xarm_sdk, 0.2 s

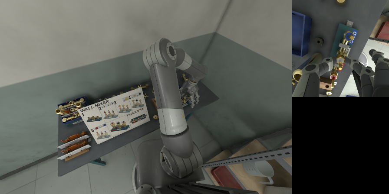R 497 -247 99, 0 0 -100, -83 -56 0, 18, tips 0 -22 176, 30 94 176, 0 19 177, -30 95 176. Camera 13 147 819, 59 -8 -80, -13 -99 0
arm.set_servo_cartesian([496.5, -247.0, 98.6, 179.9, 0.2, -56.2])
arm.set_gripper_position(98)
arm.move_thumb(0.0, -21.8, 175.5)
arm.move_index(30.3, 94.4, 175.9)
arm.move_middle(0.0, 19.1, 176.9)
arm.move_ring(-30.3, 94.9, 176.2)

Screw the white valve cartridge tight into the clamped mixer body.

arm.set_servo_cartesian([496.5, -246.9, 98.7, 180.3, -0.1, -62.7])
arm.set_gripper_position(15)
arm.move_thumb(0.0, -1.1, 166.6)
arm.move_index(30.3, 94.5, 175.9)
arm.move_middle(0.0, -9.0, 163.9)
arm.move_ring(-30.3, 94.8, 176.3)
